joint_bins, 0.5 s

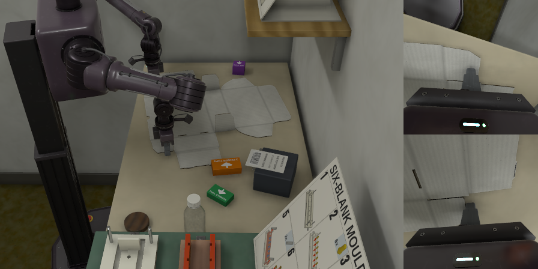R joints 81 28 -121 116 -63 -22 -1, 300 -108 12, 0 -4 -100, -6 -100 4, 0. L joints 59 77 -94 114 -60 -20 118, 326 336 15, 0 0 -100, 6 100 0, 0. Torso joints 835. Base. Camera 131 -1415 1174, 17 75 -64, 97 -24 -2

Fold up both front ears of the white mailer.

133 123 132 131 121 133 138 0 128 128 128 127 129 128 127 0 129 128 128 128
